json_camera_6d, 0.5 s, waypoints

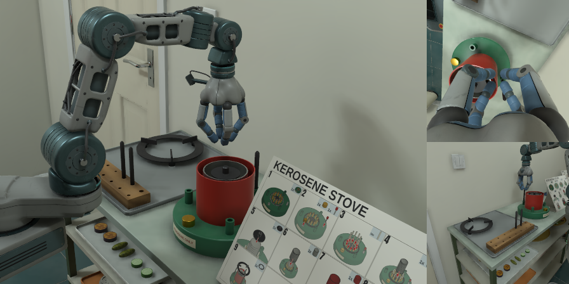R 24 -16 1366, 1 92 40, 97 -9 20, 21, tips 0 -20 157, 20 0 157, 0 20 157, -20 0 157. Camera 752, 2 -92 -40
{"arm": {"position": [0.024, -0.016, 1.366], "rotation": [-0.223, -0.387, 0.895, 0.975, -0.095, 0.203], "gripper": 0.021, "thumb": [0.000, -0.020, 0.157], "index": [0.020, 0.000, 0.157], "middle": [0.000, 0.020, 0.157], "ring": [-0.020, 0.000, 0.157]}}

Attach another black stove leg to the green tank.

{"arm": {"position": [-0.172, -0.031, 1.434], "rotation": [-0.223, -0.392, 0.892, 0.975, -0.073, 0.211], "gripper": 0.021, "thumb": [0.000, -0.020, 0.157], "index": [0.020, 0.000, 0.158], "middle": [0.000, 0.020, 0.157], "ring": [-0.021, 0.000, 0.157]}}
